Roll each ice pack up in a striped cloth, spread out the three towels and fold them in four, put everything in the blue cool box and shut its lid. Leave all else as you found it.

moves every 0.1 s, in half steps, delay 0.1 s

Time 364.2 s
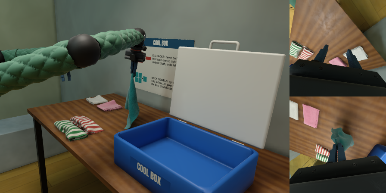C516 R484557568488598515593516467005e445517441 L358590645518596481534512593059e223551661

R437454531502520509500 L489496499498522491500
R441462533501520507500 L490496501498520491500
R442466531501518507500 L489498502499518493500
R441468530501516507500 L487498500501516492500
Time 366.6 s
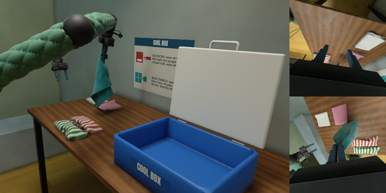C516 R437537596477594525562534429004e438500456 L351589646529590469575499566059e211561661

hold
hold
hold
hold
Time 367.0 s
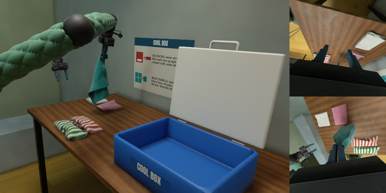C516 R437537596477594525562534429005e438500456 L351589646529590469575499566059e211561661

hold
hold
hold
hold
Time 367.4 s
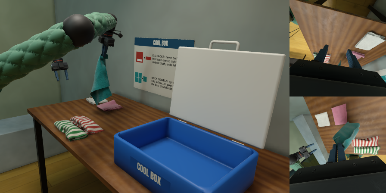C516 R437537596477594525562534429004e438500456 L351589646529590469575499566059e211561661

hold
hold
hold
hold
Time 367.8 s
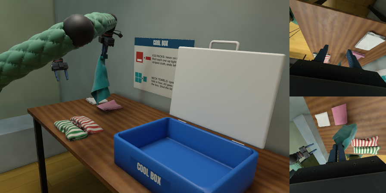C516 R437537596477594525562534429004e438500456 L351589646529590469575499566059e211561661

hold
hold
hold
hold
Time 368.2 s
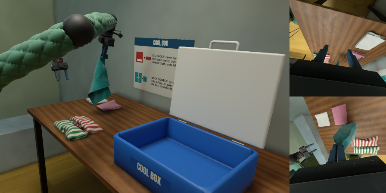C516 R437537596477594525562534429004e438500456 L351589646529590469575499566059e211561661

hold
hold
hold
hold
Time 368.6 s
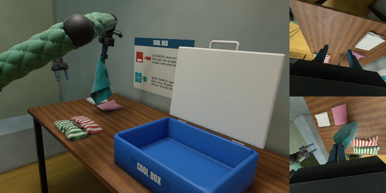C516 R437537596477594525562534429004e438500456 L351589646529590469575499566059e211561661

hold
hold
hold
hold
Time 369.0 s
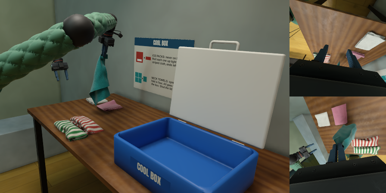C516 R437537596477594525562534429004e438500456 L351589646529590469575499566059e211561661

hold
hold
hold
hold
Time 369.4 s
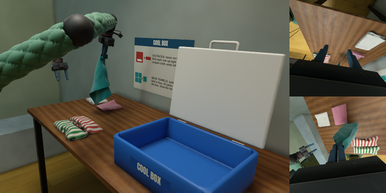C516 R437537596477594525562534429004e438500456 L351589646529590469575499566059e211561661

hold
hold
L520494493497502497500e531498502
Re500504518 L543492489493502495500
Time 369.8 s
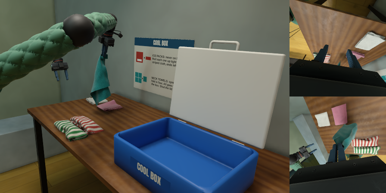C516 R437537596477594525562534429004e438500456 L352589646529590468575499566059e211561661

L569490482491502492500
L587486478489504491500
L593492475488504489500
L594488474487504488500
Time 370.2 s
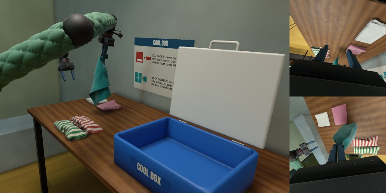C516 R437537596477594525562534429004e437500456 L367588642533586461577500564059e222561662

L587490472487504488500
L584492472487504488500
L583490471487502488500e584526490
L580494470488502489500e577522489
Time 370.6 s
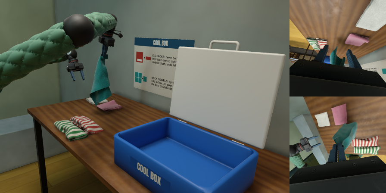C516 R437537596477594525562534429004e437500456 L386586637538579452579500562059e239566661

L576492469488502489500e580524486
L572496467487504488500e579532484
L571490465487504488500e572530482
L566496464488502489500e571532481
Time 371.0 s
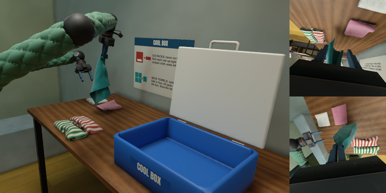C516 R437537596477594525562534429004e438499455 L403585630542571444580500560059e254569659

L567494461488502489500e574530478
L565500459489504491500e574528476
L564506458489504494500
L562508459489502494500
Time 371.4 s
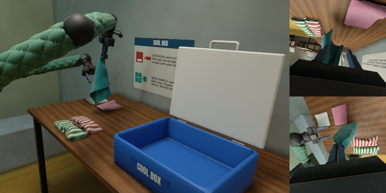C516 R437537596477594525562534429004e437500455 L418586622545563437582500557059e267574655

L560510459491502492500
L555512460491502492497e566534469
L549510462489502494500e556530470
L544510465489502494500e553532470
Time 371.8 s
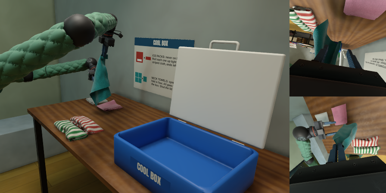C516 R437537596477594525562534429004e437500456 L431589614546556431583500556059e279580650

L536512469492504494500e550532470
L530514471493502495497e543528473
L525510473
L522510473
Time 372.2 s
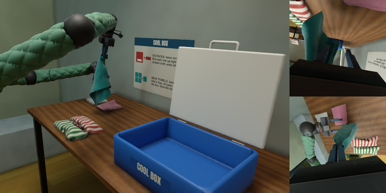C516 R437537596477594525562534429004e437500456 L439592607547550427584501554053e287585646

L517512474
L513512475502500499496
L509512477
L504512478
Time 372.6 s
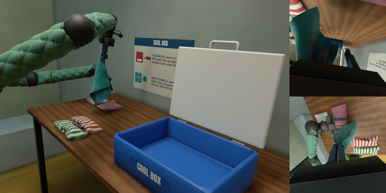C516 R437537596477594525562534429004e437500456 L443595602547550427584500554049e291587643

L500510484
L498506489
hold
hold
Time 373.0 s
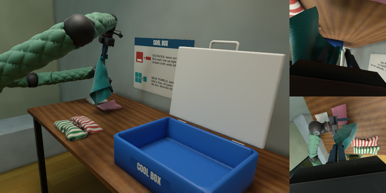C516 R437537596477594525562534429004e437500456 L444598599547550427584500554049e292588642

hold
hold
hold
L496496501
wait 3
L496498498500500500487
hold
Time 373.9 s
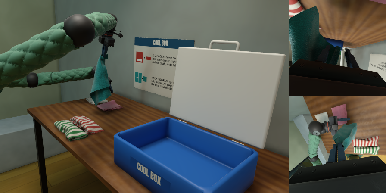C516 R437537596477594525562534429004e437500456 L443597599547550427584500554049e292589642

hold
hold
L496496501500500500488
hold
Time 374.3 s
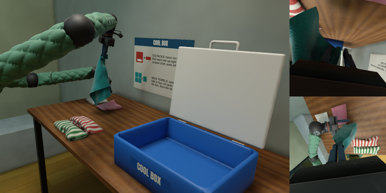C516 R437537596477594525562534429004e437500456 L443598599547550427584500554036e292589642

hold
hold
L497498500499500498488
hold
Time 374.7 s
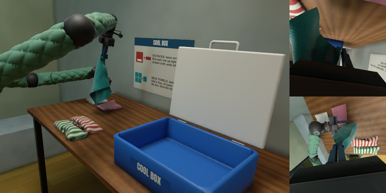C516 R437537596477594525562534429004e437500456 L443598599547550427584500554014e292589642

L497498500500500500500
hold
L497496500500500500494
L497496500500500500494e512500492
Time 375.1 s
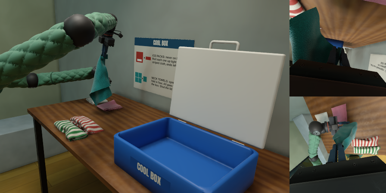C516 R437537596477594525562534429004e437500456 L443598599547550427584500554004e292589642

hold
hold
L497498500
hold
